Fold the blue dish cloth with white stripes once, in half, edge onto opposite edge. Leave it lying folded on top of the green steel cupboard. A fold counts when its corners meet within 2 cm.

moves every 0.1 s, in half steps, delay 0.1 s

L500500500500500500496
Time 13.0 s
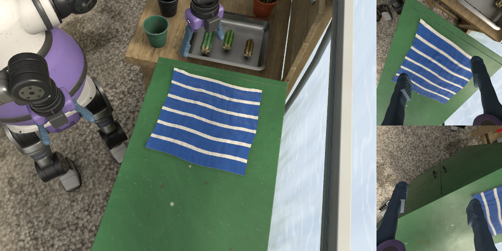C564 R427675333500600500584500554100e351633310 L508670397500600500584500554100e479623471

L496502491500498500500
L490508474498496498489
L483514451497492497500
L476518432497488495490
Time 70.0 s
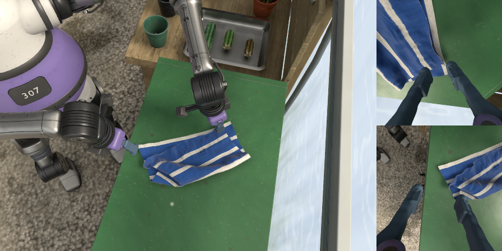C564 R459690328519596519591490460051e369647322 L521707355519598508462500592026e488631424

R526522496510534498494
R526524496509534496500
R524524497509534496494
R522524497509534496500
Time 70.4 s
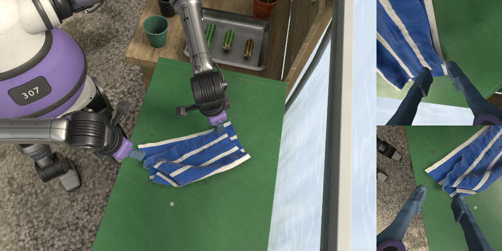C564 R465695327526594521577492437039e371651323 L521707355519598508462500592026e488631424

R520522498509534496494
R518522498509534496500
R516524498510534498494
R514524499510534498500
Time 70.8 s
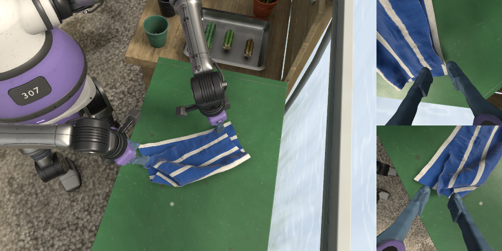C564 R469699327533592520561495421029e370653322 L521707355519598508462500592026e488631424

R513524501509532496497
R508522500507526496500
R506516499506520499500
R504508499502512500500
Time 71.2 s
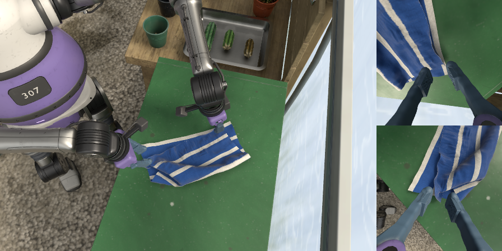C564 R471705326540590517540500408024e369656319 L521707355519598508462500592026e488631424

hold
hold
hold
R498500500498494500497 L500502500498494502493
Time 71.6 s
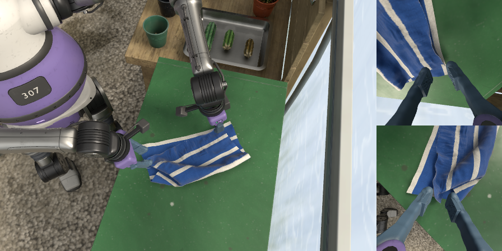C564 R471705327540590516538500408024e369655319 L521707355519598508462500592026e488631424

R498502502494486501500 L500504500499486506500
R497506503491480504500 L502508498502480508500
R495510503489476505500 L502512498502476510500
R494512501487472505500 L500516498501472512500
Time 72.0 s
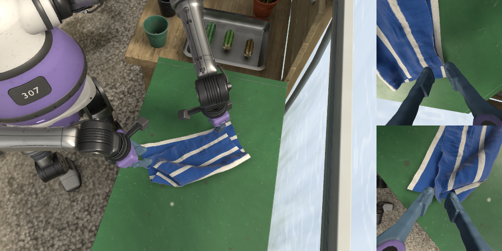C564 R471706327536592516549496413021e370656321 L521708355513599510451497587019e488632422

R495514503485470506500 L498520498501472512500
R497514503485468506500 L500530500500480508500
R498518500485470506500 L500536500498490502500
R498528500489480505500 L500534500500496500500
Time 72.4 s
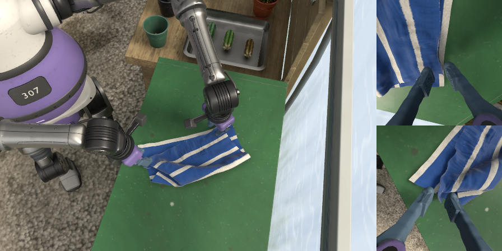C564 R470710327528595513570489429021e374657325 L521715354504599511437493577019e489636418

R497534503495490503500 L500526500
R498534498 L500514498
R500526498
R500514500
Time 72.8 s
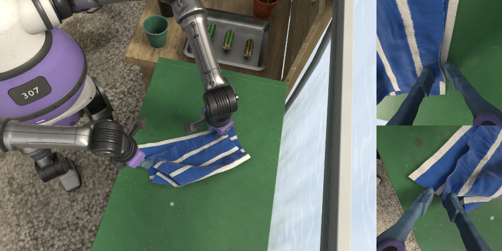C564 R469716327526596512573488433021e375660326 L521718354504599512436493577019e489638417

hold
hold
hold
R502500498500500500495 L502502500500500502495
R505500497500500500489 L503502497500500502491
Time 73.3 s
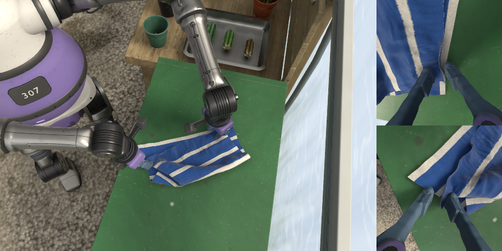C564 R469717327526596512573488433021e375661326 L521718354503599512436493577019e489638417

R505500497 L505502495500500500500
R505500497500500500486 L505502495500500498497
R505500497 L503500495
R505500497500498500495 L503500495500500500495
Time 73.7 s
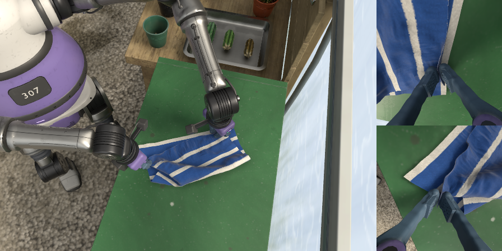C564 R470717327526596512573488433004e376662328 L522718353504599512436493577004e489639416

R503500497e506512507 L503500495
R503500497e502524500 L503500497
R502502498 Le502504500
R500502498500502500500
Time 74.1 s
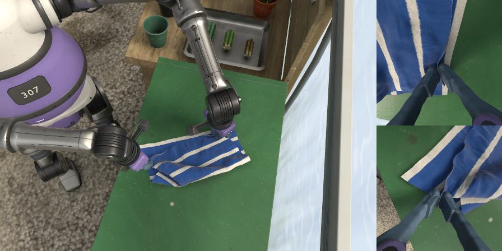C564 R471717326526596512574488433001e377665329 L523718352504599512436493577002e489639415

hold
hold
hold
hold
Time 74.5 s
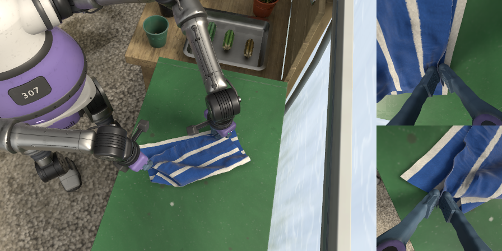C564 R471717326526596512573488433001e377666329 L523718352504599512436493577002e489639415

hold
hold
hold
hold
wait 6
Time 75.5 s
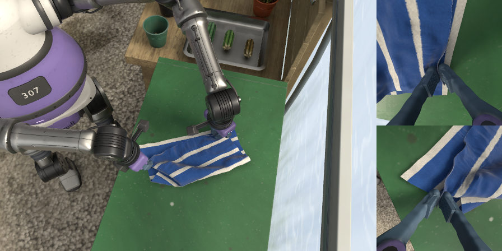C564 R471717326526596512573488433001e377666329 L523718352503599512436493577002e489639415

hold
hold
hold
hold
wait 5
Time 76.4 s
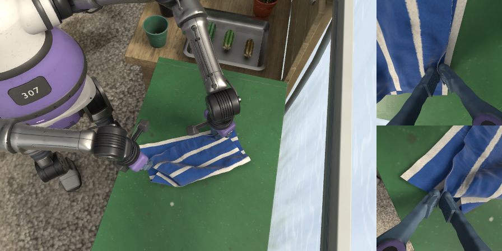C564 R471717326526596512573488433001e377666329 L523718352504599512436493577002e489639415

hold
hold
hold
hold
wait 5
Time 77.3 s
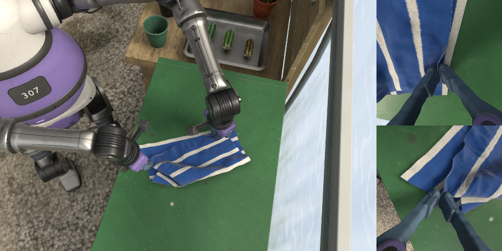C564 R471717326526596512573488433001e377666329 L523718352503599512436493577002e489639415

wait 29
R502486500497504497500 L505486497495504497500
R503470497494508493500 L511468495490508494500
R503454495491514488500 L515450494486510491500
R505442495488518484500e472458465 L521438491481514488500
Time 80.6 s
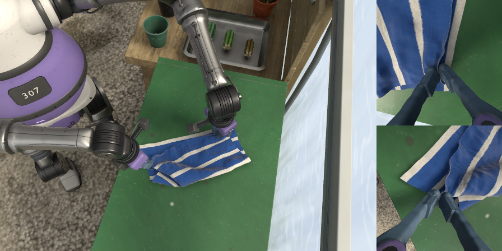C564 R472713325530595508570484430001e374662325 L524714352507600507439499579002e489636420

R508436490488522482500 L523432484478516486500
R513432485488522482500 L527430482477516487500
R516432480487522480500 L525430476477516487500
R517432478485522481500 L524430472477516487500
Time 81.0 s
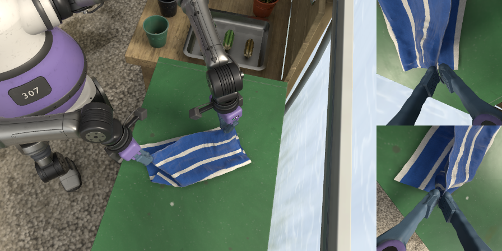C564 R474698323543590493554468422001e370652321 L530699348516598488450519584002e489632428

R517432474485522481500 L523432468476518485500
R518432471488522482500 L523432466478516484500
R516436472491514488500 L521436465486510491500
R514440472495506495500 L516440463493506495500
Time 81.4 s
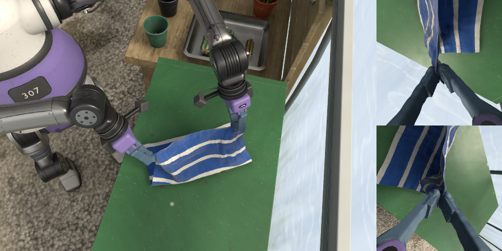C564 R477683317552582476536454419001e369645323 L535683341524592470463537585002e488629429

R511450475 L511452469498502498500
R506464482 L507464478
R505482493 L506480488
hold
